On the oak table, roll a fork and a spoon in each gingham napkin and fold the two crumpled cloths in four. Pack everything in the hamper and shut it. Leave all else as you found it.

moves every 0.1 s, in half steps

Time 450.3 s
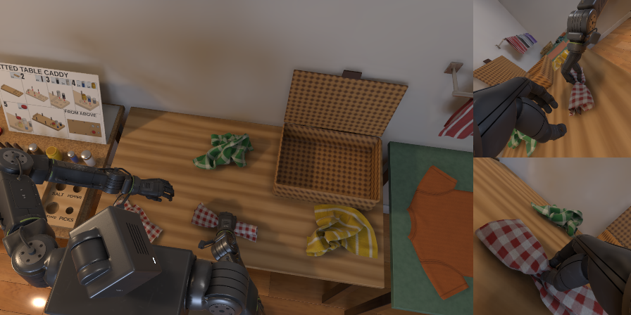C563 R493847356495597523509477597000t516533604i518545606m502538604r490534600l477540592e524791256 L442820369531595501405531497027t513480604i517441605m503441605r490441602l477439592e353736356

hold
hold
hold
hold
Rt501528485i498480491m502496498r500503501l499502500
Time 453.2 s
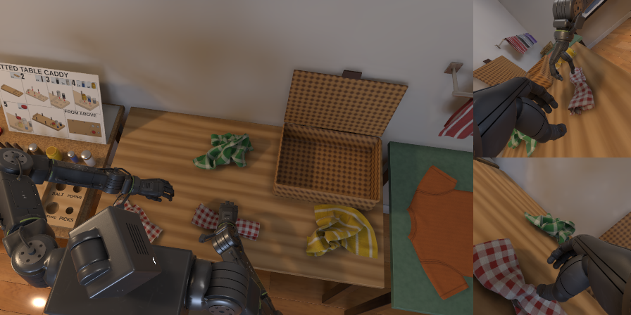C563 R495833359497598522503478598035t513515605i518563605m503564605r490564602l477566592e531789259 L442820369531595501405531497027t513480604i517441605m503441605r490441602l477439592e353736356

R530448539502478498500
R532448541504478498500
R530448543504478498500
R532450543504478498500
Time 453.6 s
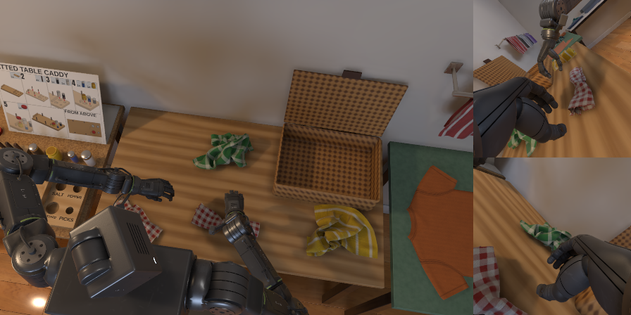C563 R500824366496597523491477597035t513515605i518563605m503564605r490564602l477566592e542785267 L443820369531595501405531497027t513480604i517441605m503441605r490441602l477439592e353736356

R532450543504478498500
R532450541504478498500
R530452539504478500500
R526456537504480500500
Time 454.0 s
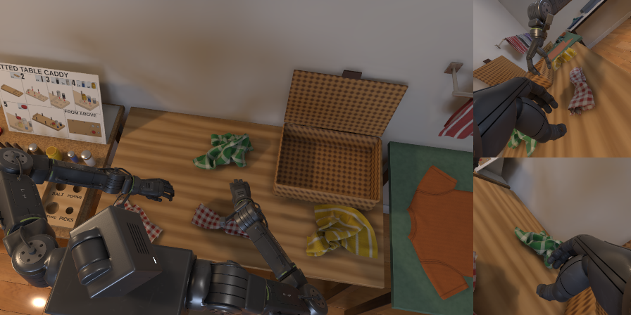C563 R504817372494597524479475595035t513515605i518563605m503564605r490564602l477566592e551778275 L443820369531595501405531497027t513480604i517441605m503441605r490441602l477439592e353736356

R521462531502484500500
R517470523502488500500
R511480514
hold
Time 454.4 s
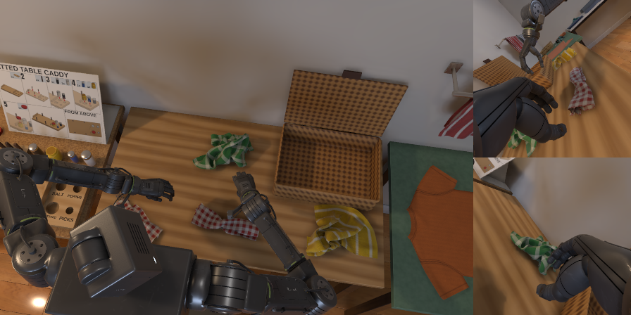C563 R507812376492597525473474593035t513515605i518563605m503564605r490564602l477566592e557773280 L443820369531595501405531497027t513480604i517441605m503441605r490441602l477439592e353736356

hold
hold
hold
B503500500
B513500500
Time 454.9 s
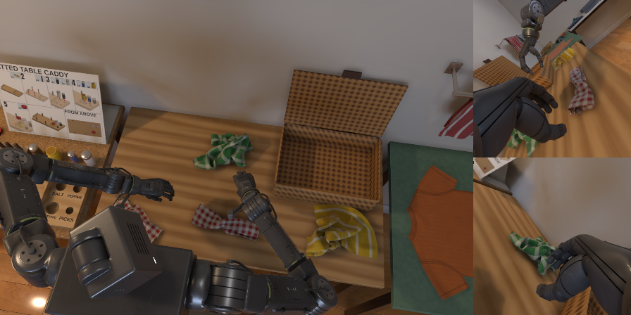C563 R507812377492597525473474593035t513515605i518563605m503564605r490564602l477566592e557772281 L443820369531595501405531497027t513480604i517441605m503441605r490441602l477439592e353736357

B527500500
R500502506 B539500500
B545500500
B544500499
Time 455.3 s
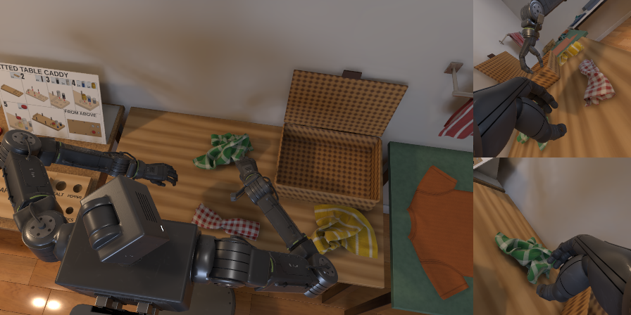C563 R510813394492597525473474593035t513515605i518563605m503564605r490564602l477566592e559773295 L445820386531595501405531497027t513480604i517441605m503441605r490441602l477439592e355736371

B538500499
B527500500
B512500500
hold
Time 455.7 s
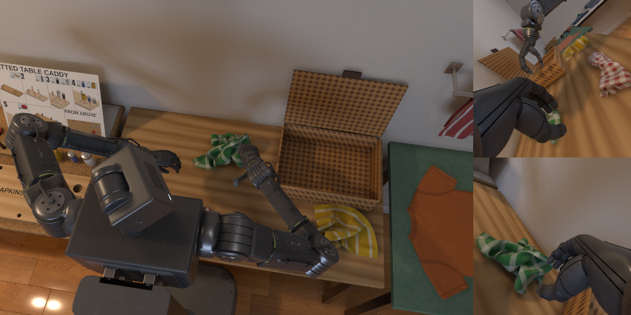C563 R511813403492597524473474593035t513515605i518563605m503564605r490564602l477566592e561772306 L447820396531595501405531497027t513480604i517441605m503441605r490441602l477439592e357736383

hold
hold
L500502504
hold
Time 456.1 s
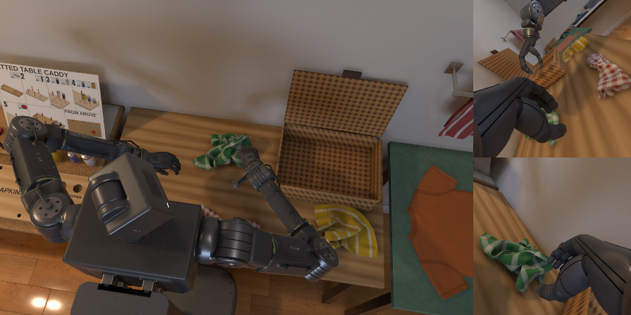C563 R511812402492597525473474593035t513515605i518563605m503564605r490564602l477566592e560772306 L446820394531595501405531497027t513480604i517441605m503441605r490441602l477439592e357736382

hold
hold
hold
hold
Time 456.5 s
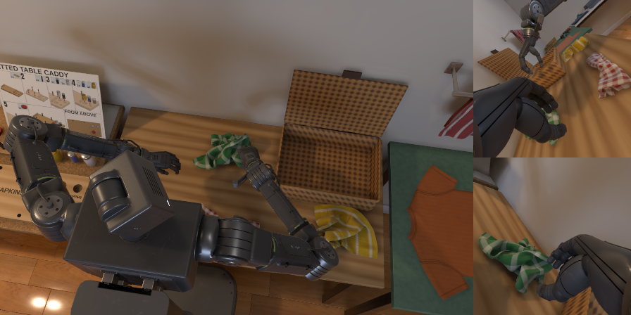C563 R511812402492597525473474593035t513515605i518563605m503564605r490564602l477566592e561772306 L446820394531595501405531497027t513480604i517441605m503441605r490441602l477439592e357736382

hold
hold
L502502504500492500500t500505500i500495500m500495500r500494500l500494500
L508506510498482502500t500507500i500494500m500494500r500493500l500493500
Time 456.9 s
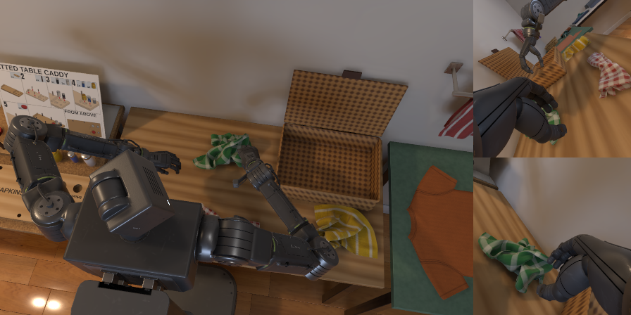C563 R511812402492597525473474593035t513515605i518563605m503564605r490564602l477566592e561772306 L447820395530595502405531495031t513482604i518439605m503438605r490438603l477436592e357736382

L513512515498472504500i500494500
L519516523498464504500
L519518527498460506500
L519518529498456506500
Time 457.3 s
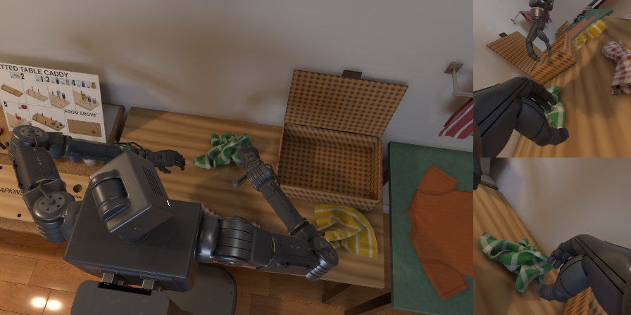C563 R511812402492597525473474593035t513515605i518563605m503564605r490564602l477566592e561772306 L450823399527596505407528477040t513487604i518435605m503435605r490434602l477432592e356744379

L519518529498456506500
L519518529498454504500
L519518529498454504500
L519518529498454504500
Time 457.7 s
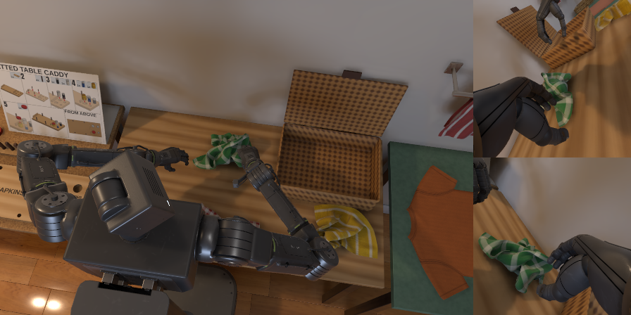C563 R511812402492597525473474593035t513515605i518563605m503564605r490564602l477566592e561772306 L453826404522597510414524455040t513487604i518435605m503435605r490434602l477432592e357755374

L519518529498454506500
L521518529498456506500
L521518529498456506500
L521518529498456504500
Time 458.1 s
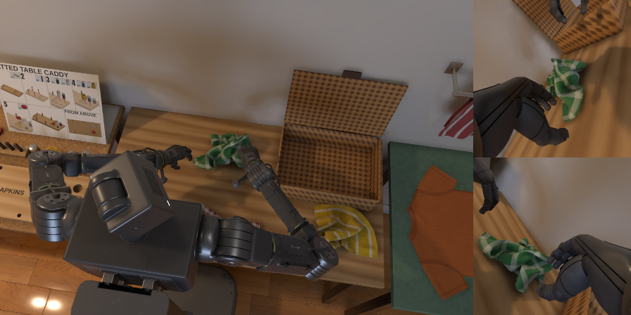C563 R511812402492597525473474593035t513515605i518563605m503564605r490564602l477566592e561772306 L456829409516598513427520435040t513487604i518435605m503435605r490434602l477432592e362765371

L521518527498458504500e548540496
L519516525498460504500
L517512521498468504500
L513510515498474504500
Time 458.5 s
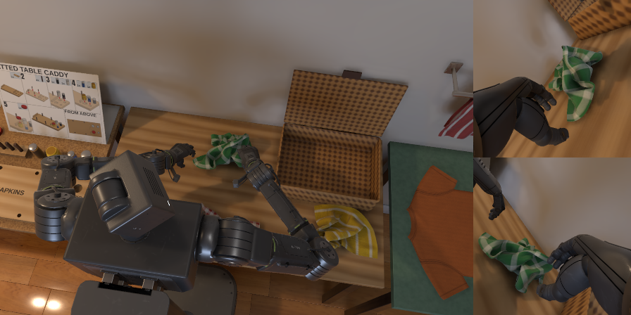C563 R511812402492597525473474593035t513515605i518563605m503564605r490564602l477566592e560772306 L459832413511598514442518421040t513487604i518435605m503435605r490434602l477432592e369771371

L506504510500484502500
L502502504
hold
hold
hold
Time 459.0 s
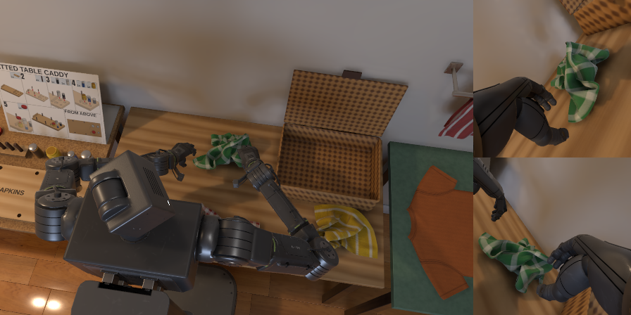C563 R511812402492597525473474593035t513515605i518563605m503564605r490564602l477566592e560772306 L460832414510598514446517418040t513487604i518435605m503435605r490434602l477432592e372772370

L504504502498496502500t500497500i500502500m500501500r500503500l500503500
L508512506494490502500t500487498i500507499m500503499
L515520511492484504500t500496500i500502500m500501500
L521526515488478505500t501487498i500507499m500504500
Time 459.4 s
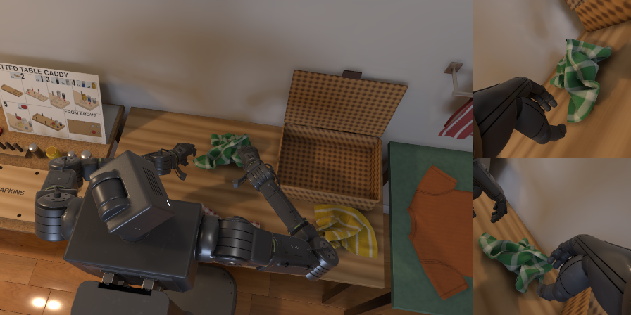C563 R511812402492597525473474593035t513515605i518563605m503564605r490564602l477566592e560772306 L461834415508599512449515415029t513479603i517439605m503437605r490437602l476435592e374773371

L523530517488476507500t500504501i500499501m500501501
L523532517486474507500i500499500
L523532517486474507500
L521532517486474507500
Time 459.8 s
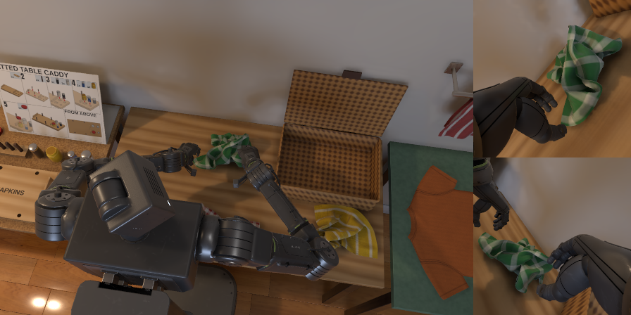C563 R511812402492597525473474593035t513515605i518563605m503564605r490564602l477566592e560772306 L464839418503600506461507408031t513482604i518438605m503438606r490437602l476435592e384776371

L519534515488478505500
L515536511492482504500
L508536508t500501500
L504536504498494502500
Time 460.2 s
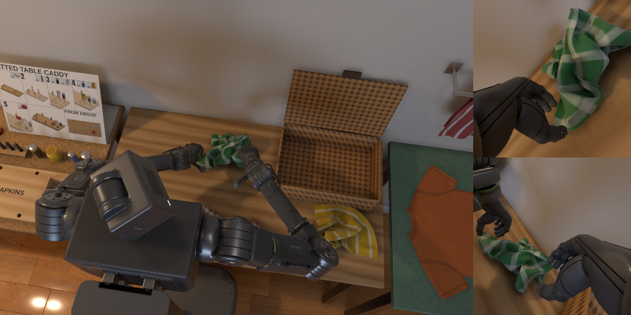C563 R511812402492597525473474593035t513515605i518563605m503564605r490564602l477566592e560772306 L467845420500600500471500404033t513483604i518438605m503438606r490437602l476435592e392778371

L500530500
L500524498
L498514498
hold
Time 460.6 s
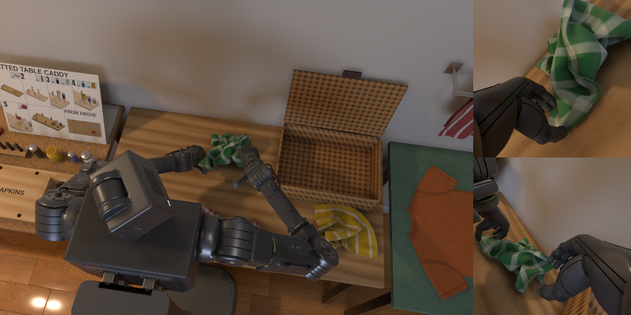C563 R511812402492597525473474593035t513515605i518563605m503564605r490564602l477566592e561772306 L468849420500600500472500404033t513484604i518438605m503438605r490437602l476435592e395779370

hold
hold
Lt500497500i500502500m500503500r500503500l500502500
Lt500495500i500504500m500505500r500506500l500505500
hold
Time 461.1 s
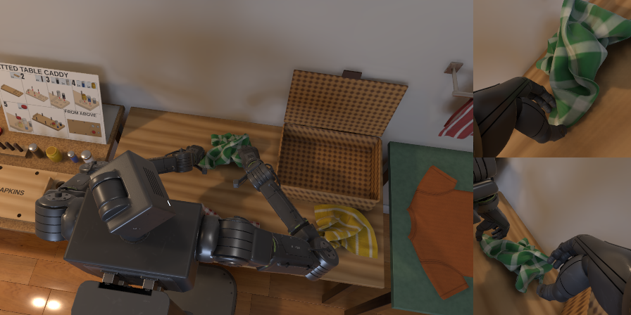C563 R511812402492597525473474593035t513515605i518563605m503564605r490564602l477566592e560772306 L468849420500600500472500404027t513481604i517440605m503441605r490441602l476438592e395779370

Lt500496500i500504500m500505500r500506500l501505500
Lt500496500i500504500m500505500r500506500l501505500
Lt500496500i500504500m500505500r500506500l500505500
Lt500496500i500504500m500505500r500506500l500505500
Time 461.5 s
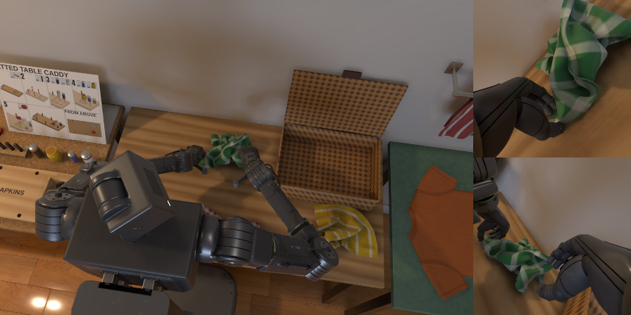C563 R511812402492597525473474593035t513515605i518563605m503564605r490564602l477566592e560772306 L468849420500600500472500404018t513476605i517445605m503446605r490448603l477444592e395779370

Lt500496500i500504500m500505500r500506500l500505500
Lt500496500i500504500m500505500r500506500l500506500
Lt499496500i500504500m500505500r500506500l500506500
Lt499495500i500504500m500505500r500506499l500506500
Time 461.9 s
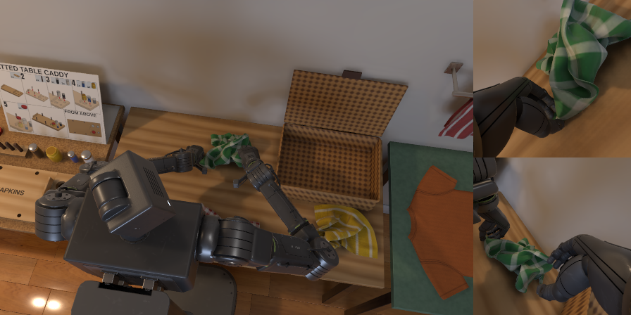C563 R511812402492597525473474593035t513515605i518563605m503564605r490564602l477566592e560772306 L468849420500600500472500404009t513472605i517449605m503452605r490455603l477451592e395779370

Lt499495500i500504500m500505500r500506499l500506500
Lt500495500i500504500m500505500r500506500l500506500
Lt500495500i500504500m500505500l500506500
Lt500494500i500504500m500505500
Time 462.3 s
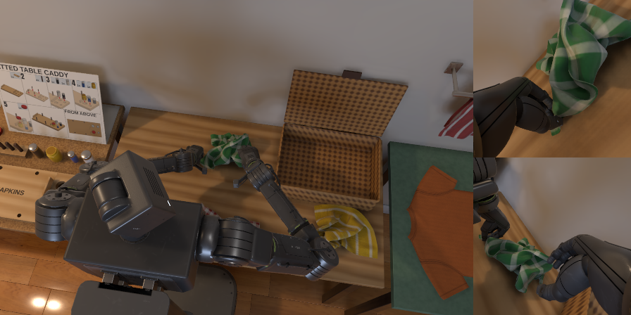C563 R511812402492597525473474593035t513515605i518563605m503564605r490564602l477566592e560772306 L468849420500600500472500404001t512468605i517453605m503457605r490461603l476458592e395779370

Lt500493500i500505500m500505500
Lt500491499i500505500m500505500
Lt500496498i500507498l501501500
Lt500493498i500505499m501503499
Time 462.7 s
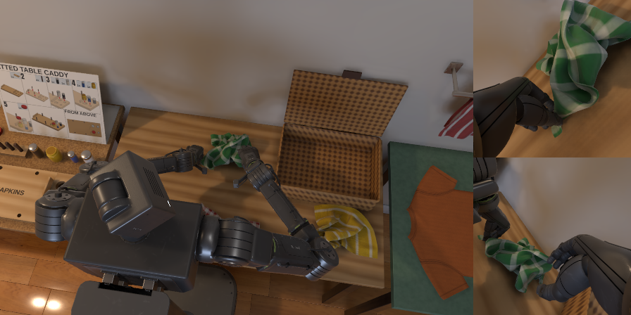C563 R511812402492597525473474593035t513515605i518563605m503564605r490564602l477566592e560772306 L468849420500600500472500404000t512468606i518455606m503461606r490462603l477460592e395779370

Lt502477492i499511496m501505497
Lt504464484i498517492m502508495
Lt506457476i497522489m502511493
Lm502508495
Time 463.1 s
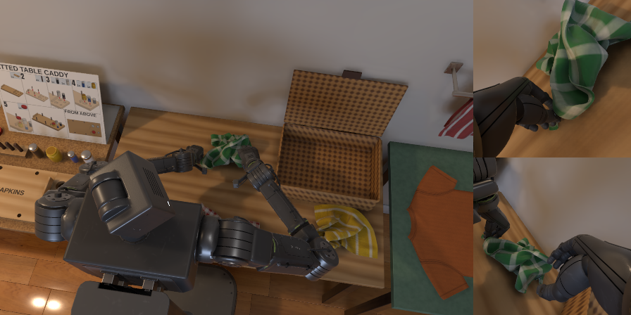C563 R511812402492597525473474593035t513515605i518563605m503564605r490564602l477566592e560772306 L468849420500600500472500404000t512462605i519453607m503464604r490462603l477460592e395779370

Lt507462478
hold
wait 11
L496494498e496494508
L496484498
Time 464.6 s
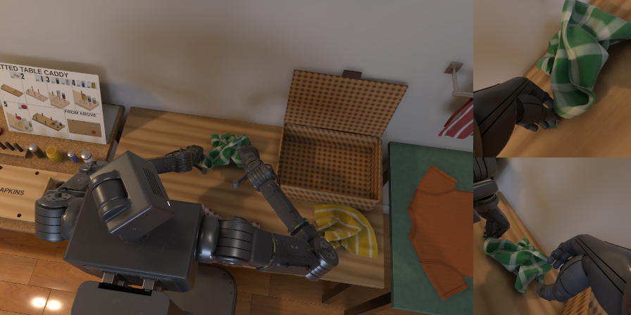C563 R511812402492597525473474593035t513515605i518563605m503564605r490564602l477566592e560772306 L467849420500600500472500404000t512460604i520452607m503464604r490462603l477460592e395779370

L494470498
L492458500
L490450498t506466479
L488448497502500500500
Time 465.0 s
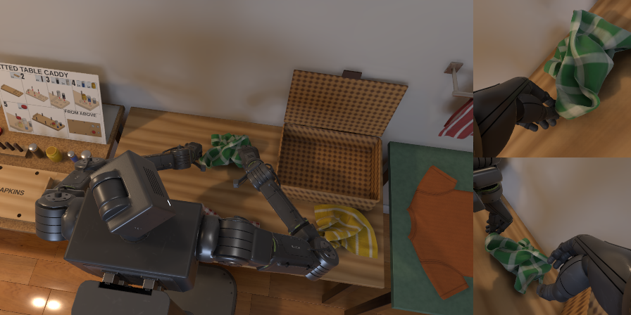C563 R511812402492597525473474593035t513515605i518563605m503564605r490564602l477566592e561772306 L466843420500600500472500404000t512457603i520451607m503465604r490462603l477460592e392777372

L486450495506500498500
L482450495510500498500
L480452495512500495500
L478452493514500495500
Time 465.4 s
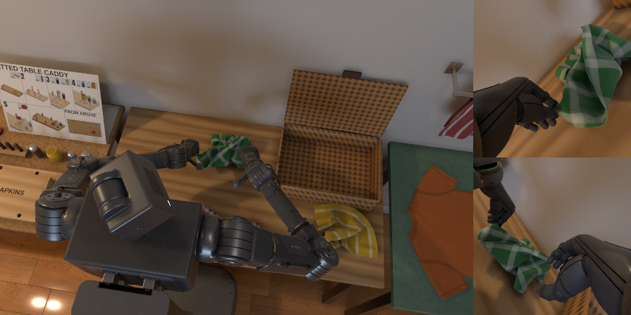C563 R511812402492597525473474593035t513515605i518563605m503564605r490564602l477566592e561772306 L464835420501600505472505404000t511456603i520451607m503465604r490462603l477460592e386776372

L480456493514500495500e464488500
L480460493512500495500
L482466495510500498500
L486474495508500498500t507470481
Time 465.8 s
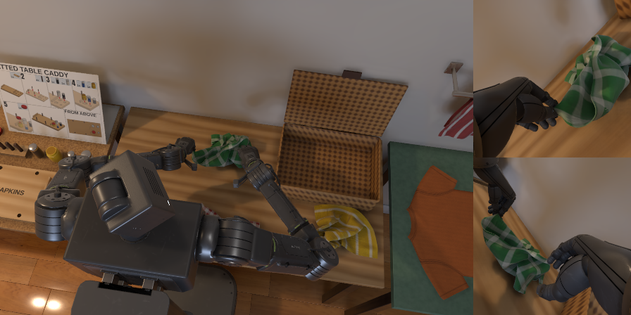C563 R511812402492597525473474593035t513515605i518563605m503564605r490564602l477566592e560772306 L461829419504599512472512405000t511455603i520451607m503465604r490462603l477460592e381775372

L490482496
hold
hold
hold
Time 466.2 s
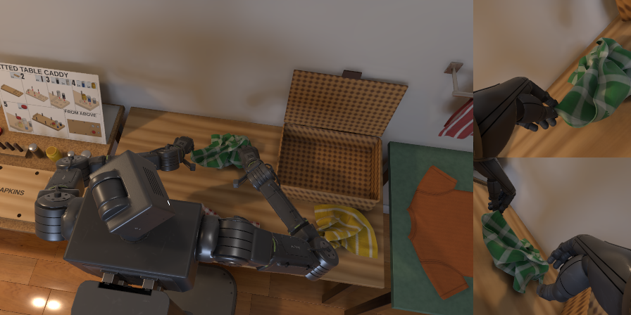C563 R511812402492597525473474593035t513515605i518563605m503564605r490564602l477566592e560772306 L460827419504599513472514405000t511455603i520451607m503465604r490462603l477460592e379774372

hold
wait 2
R498500494502496502500 L496486500504500500500
R498504490504492502500 L492472500506500498500
R497508486508488504500 L488452503510502498500
